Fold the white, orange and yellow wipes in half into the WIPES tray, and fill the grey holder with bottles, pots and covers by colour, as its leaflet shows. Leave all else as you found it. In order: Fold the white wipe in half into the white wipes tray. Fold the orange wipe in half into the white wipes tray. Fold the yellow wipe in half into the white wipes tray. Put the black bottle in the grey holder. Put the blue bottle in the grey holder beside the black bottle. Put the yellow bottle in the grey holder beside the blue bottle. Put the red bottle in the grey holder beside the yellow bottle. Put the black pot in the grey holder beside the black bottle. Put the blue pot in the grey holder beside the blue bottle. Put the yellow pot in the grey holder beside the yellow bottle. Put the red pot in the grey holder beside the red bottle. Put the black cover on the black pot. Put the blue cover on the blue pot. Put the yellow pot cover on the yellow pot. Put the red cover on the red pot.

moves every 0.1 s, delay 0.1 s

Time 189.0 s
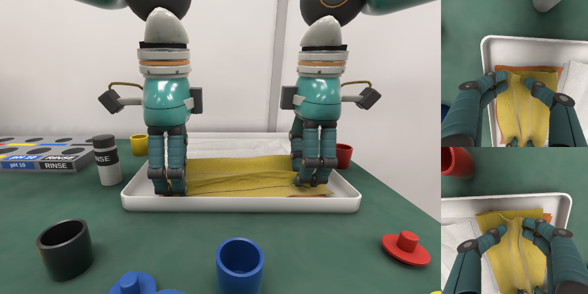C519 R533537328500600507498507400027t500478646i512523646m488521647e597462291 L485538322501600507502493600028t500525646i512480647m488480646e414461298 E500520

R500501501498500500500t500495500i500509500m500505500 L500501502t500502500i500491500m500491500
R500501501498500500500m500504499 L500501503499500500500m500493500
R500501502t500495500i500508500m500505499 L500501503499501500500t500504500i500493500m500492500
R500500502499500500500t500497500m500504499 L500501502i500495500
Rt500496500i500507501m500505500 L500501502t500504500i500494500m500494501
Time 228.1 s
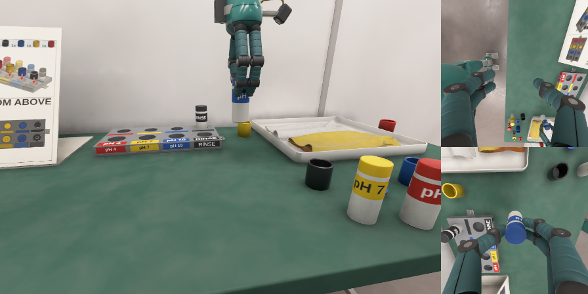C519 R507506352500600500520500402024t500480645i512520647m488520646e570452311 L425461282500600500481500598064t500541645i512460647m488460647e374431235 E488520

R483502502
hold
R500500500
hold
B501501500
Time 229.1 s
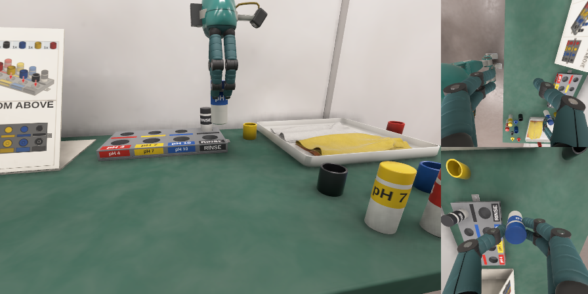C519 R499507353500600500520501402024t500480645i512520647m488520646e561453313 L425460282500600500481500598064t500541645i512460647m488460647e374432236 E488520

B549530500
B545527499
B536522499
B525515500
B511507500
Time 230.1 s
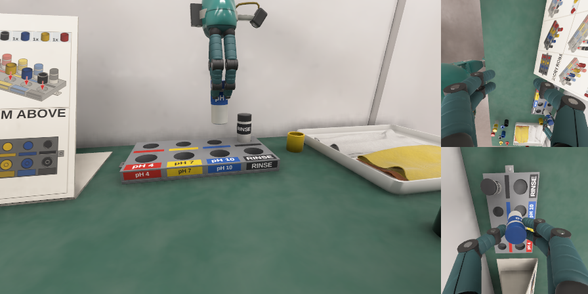C519 R499507353500600500520500402024t500480645i512520647m488520646e561453313 L425461282500600500481500598064t500541645i512460647m488460647e374431236 E488520

hold
hold
R498501508
R496502517
R495505522
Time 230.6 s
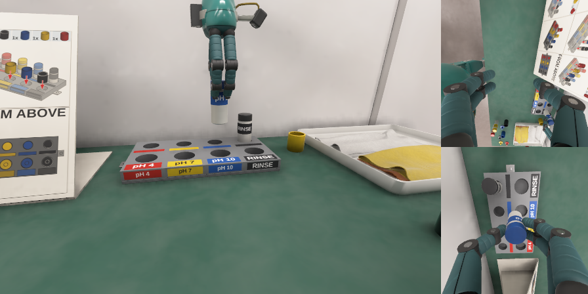C519 R499507355500600500520500402024t500480645i512520647m488520646e560453312 L425461282500600500481500598064t500541645i512460647m488460647e374431236 E488520

R495507523
R496510519
R497512514
R498515509
R499516504
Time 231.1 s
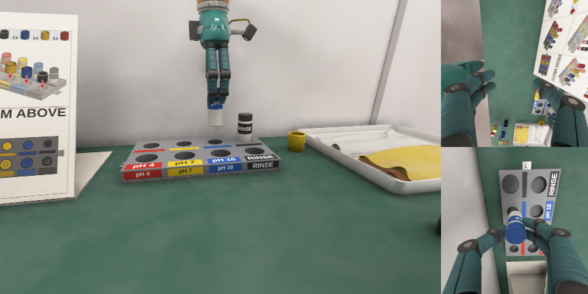C519 R497512365500600500520500402024t500480645i512520647m488520646e550456312 L425461282500600500481500598064t500541645i512460647m488460647e374431235 E488520

R500516501
R500514500
R500509499
hold
R500500500
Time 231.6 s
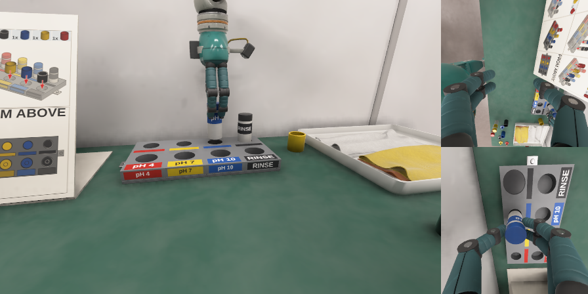C519 R497519366500600500520500402024t500480645i512520647m488520646e549460313 L425461282500600500481500598064t500541645i512460647m488460647e374431235 E488520

hold
hold
R500502500
R500504500
R500505500
R500504500
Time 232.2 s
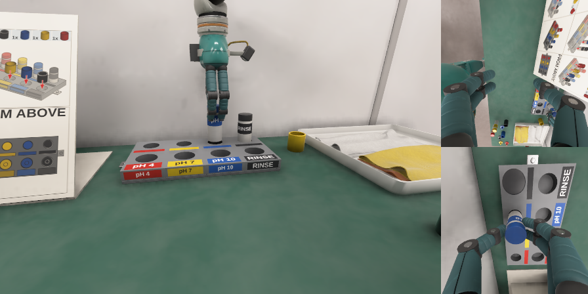C519 R497520366500600500520500402024t500480645i512520647m488520646e549461313 L425461282500600500481500598064t500541645i512460647m488460647e374431235 E488520

R500504500
R500504500
R500505500
R500505500
R500505500
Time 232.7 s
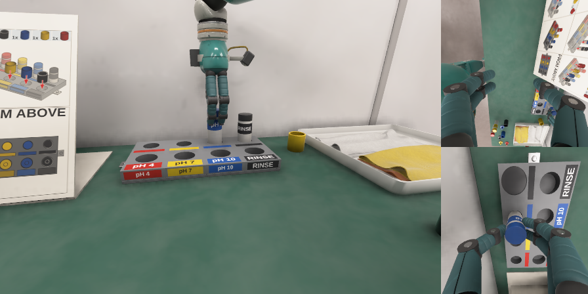C519 R497523366500600500520500402024t500480645i512520647m488520646e549462313 L425461282500600500481500598064t500541645i512460647m488460647e374431235 E488520

R500505500
R500505500
R500505500
R500505500
R500505500
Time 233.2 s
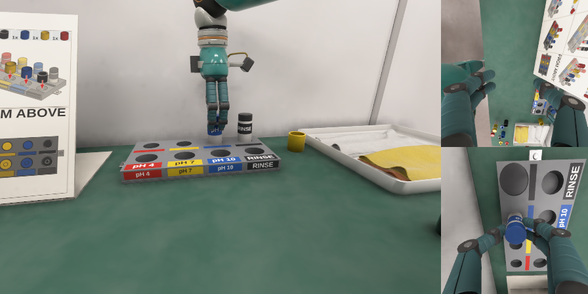C519 R497526366500600500520500402024t500480645i512520646m488520646e549464313 L425461282500600500481500598064t500541645i512460647m488460647e374431235 E488520

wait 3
R500502500t500505499i500496499m500496499
R500501500t500499500i500499500m500499500
Rt500498500i500501500m500501500
R500499500t500498500i500503500m500503500
R500492500t500497500i500504500m500504500
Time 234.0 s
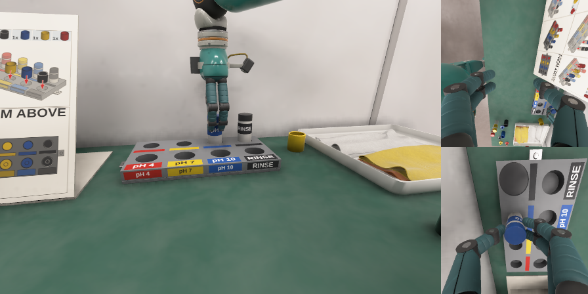C519 R497526366500600500520500402027t500477645i512521646m488521646e549464313 L425461282500600500481500598064t500541645i512460647m488460647e374431235 E488520

R500483500t500492500i500508500m500508500
R500479500t500492500i500508500m500508500
R500481500
R500488500
R500495500
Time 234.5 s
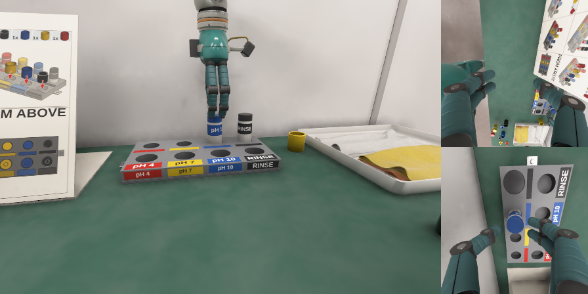C519 R497517366500600500520500402044t500469645i512530647m488530646e549460313 L425461282500600500481500598064t500541645i512460647m488460647e374431235 E488520

hold
hold
R506493493t500496500i500504500m500504500
R512486485
R518482480
R520484476t500498500
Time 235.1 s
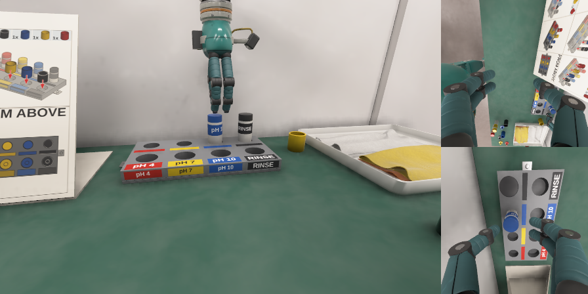C519 R499514363500600500520500402050t500466645i512533647m488533646e555457313 L425461282500600500481500598064t500541645i512460647m488460647e374431235 E488520

R523490472
R525497468
R528500466
R530500464
R532500462
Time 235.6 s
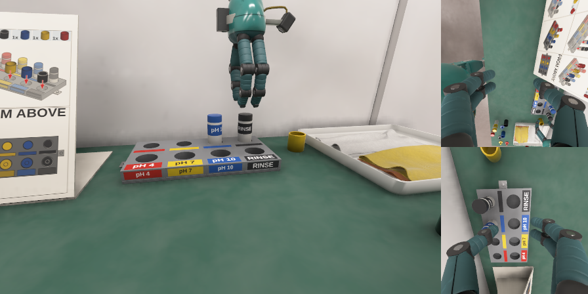C519 R512509347500600501520501402053t500464645i512534646m488534646e577453310 L425461282500600500481500598064t500541645i512460647m488460647e374431235 E488520

R533501460
R532501460
R532500461e537492479
R531500463
R529500465
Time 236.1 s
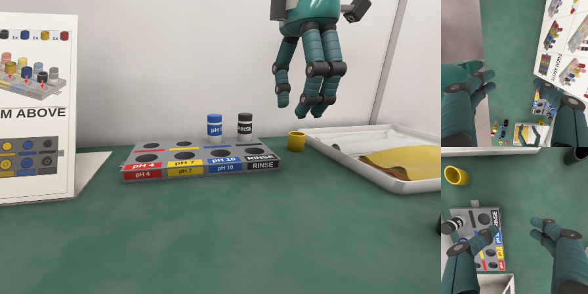C519 R529510326500600501520501402053t500464645i512534646m488534646e599451300 L425461282500600500481500598064t500541645i512460647m488460647e374431235 E488520

R526500467
R523500471
R520500475
R517500479
R510500488
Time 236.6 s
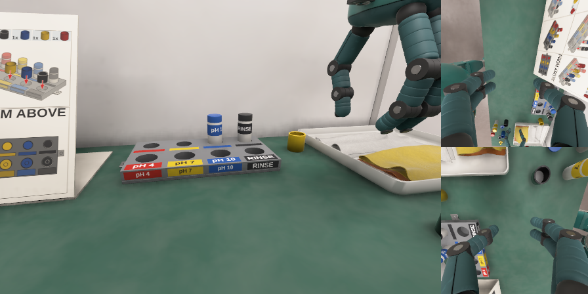C519 R542510309500600501520501402053t500464645i512534646m488534646e614448288 L425461282500600500481500598064t500541645i512460647m488460647e374431235 E488520

hold
R500500500
hold
B499499500
B493495500
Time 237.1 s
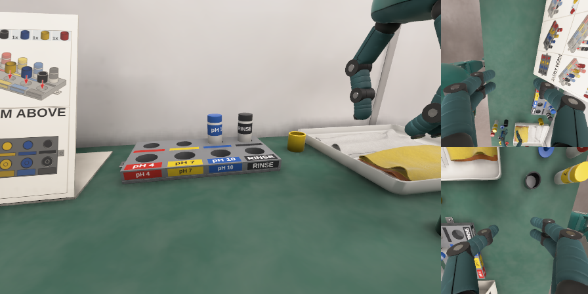C519 R545509306500600500520500402053t500464645i512534646m488534646e616447285 L425461282500600500481500598064t500541645i512460647m488460647e374431235 E488520

B481488500
B468480501
B458474501
B453470501
B453470501
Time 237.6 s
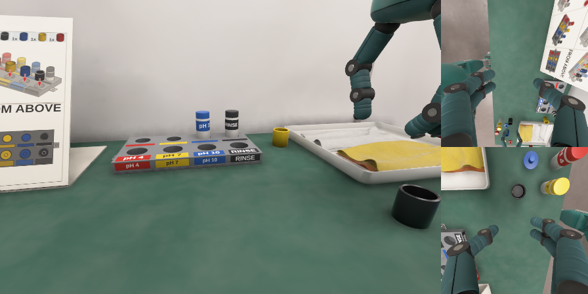C519 R545509306500600500520500402053t500464645i512534646m488534646e616447285 L425461282500600500481500598064t500541645i512460647m488460647e374431235 E488520

B457472501
B465478500
B476485500
B490494500
hold
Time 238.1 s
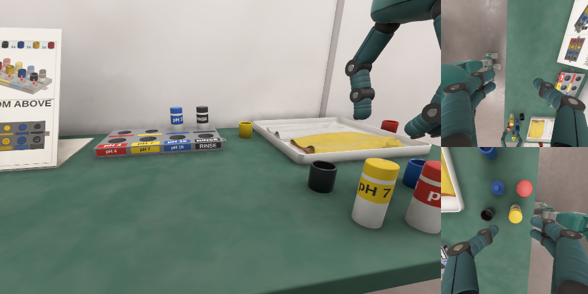C519 R545509306500600501520501402053t500464645i512534646m488534646e616448286 L425460282500600500481500598064t500541645i512460647m488460647e373432236 E488520

hold
R499508501 B499499500
R502514499
R503518498
R501518501t500504500i500497500m500497500
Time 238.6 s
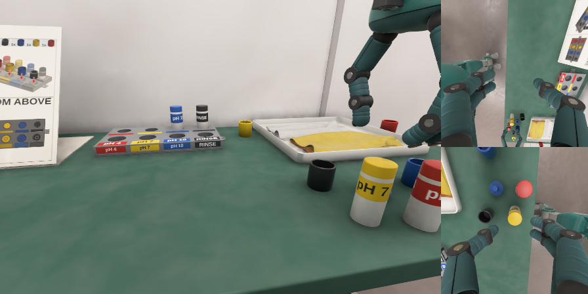C519 R545513306500600500520500402053t500464645i512534646m488534646e616449286 L425461282500600500481500598064t500541645i512460647m488460647e374431235 E488520

R499518502499500500500t500503500i500498500m500498500
R500516500t500503500i500497500m500497500
R501515499t500503500i500497500
R500515499t500507498i500494499m500494499
R500515500t500501500i500499500m500499500
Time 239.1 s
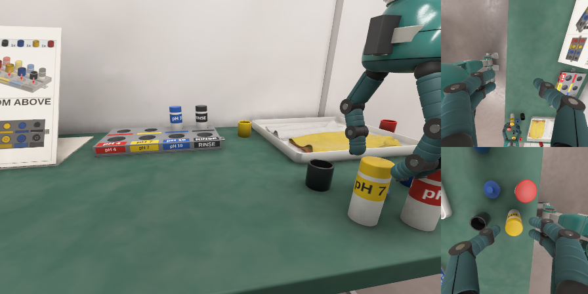C519 R545522306500600499519499402047t500467645i512532647m488532646e616452287 L425461282500600500481500598064t500541645i512460647m488460647e374431235 E488520

R500514500
R500509500t500497501
hold
Ri500501500
Rt500504500i500496500m500496500
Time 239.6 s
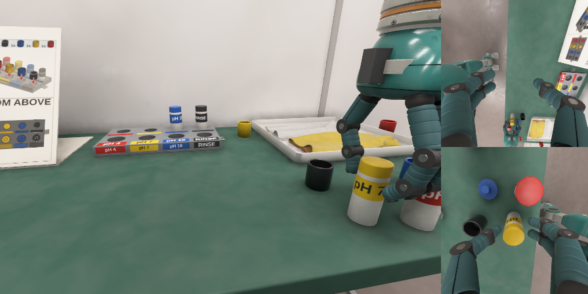C519 R545527306500600499520499402045t500468645i512530647m488530646e616455288 L425461282500600500481500598064t500541645i512460647m488460647e374431235 E488520

Rt500505500i500495500
Rt500505500i500495500m500496500
Rt500505500i500495500m500496500
Rt500505500i500495500m500496500
Rt500505500i500495500m500496500
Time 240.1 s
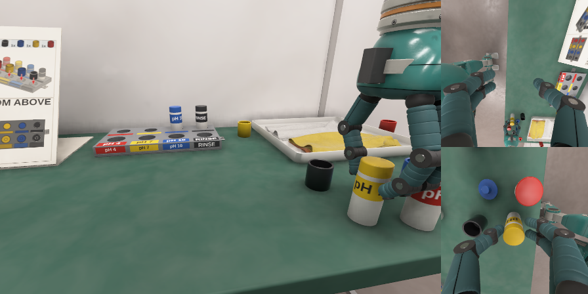C519 R545527306500600499520499402033t500475645i512524646m488525646e616455288 L425461282500600500481500598064t500541645i512460647m488460647e374431235 E488520

Rt500505500i500495500m500496500
Rt500505500i500495500m500496500
Rt500499500i500495500m500501500
Rt500504498i500498499m500498499
Rt500509497i500496498m500495499
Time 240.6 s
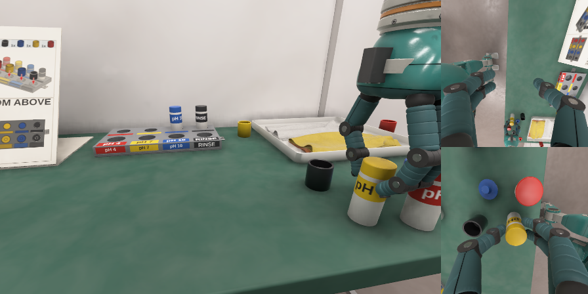C519 R545527306500600499519499402027t500477646i512519647m488523646e616455288 L425461282500600500481500598064t500541645i512460647m488460647e374431235 E488520

Rm500495499
Rm500495499
Ri500494498m500494498
hold
Rm500493498
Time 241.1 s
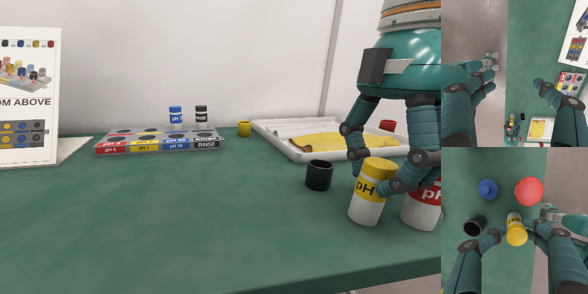C519 R545527306500600499519499402024t500480645i512520646m488522646e616455288 L425461282500600500481500598064t500541645i512460647m488460647e374431235 E488520

Rt500508497
R500499500i500494498
R500490501
R500480502t500509497i500493498
R499475503m500493498
R498473505
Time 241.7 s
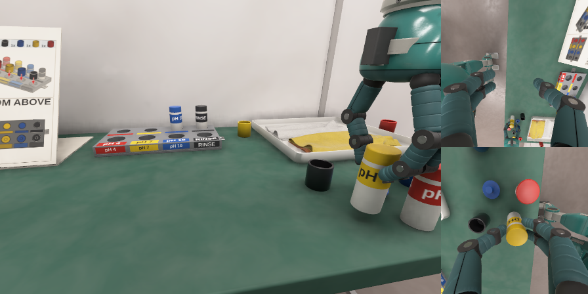C519 R545522306500600500519500402024t500480645i512519646m488522646e616453287 L425461282500600500481500598064t500541645i512460647m488460647e374431235 E488520

R495471511t500510497m500492498e494488503
R491470517i500492498
R487471525
R483475531
R480483532
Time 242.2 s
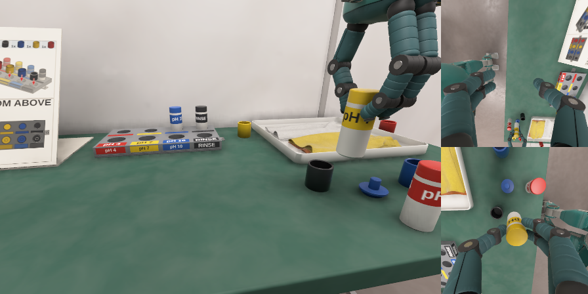C519 R541507315500600499520499402024t500480645i512519646m488522646e612449290 L425461282500600500481500598064t500541645i512460647m488460647e374431235 E488520

R479492531
R477498530
R475500529
R472501528e468501518
R469501526
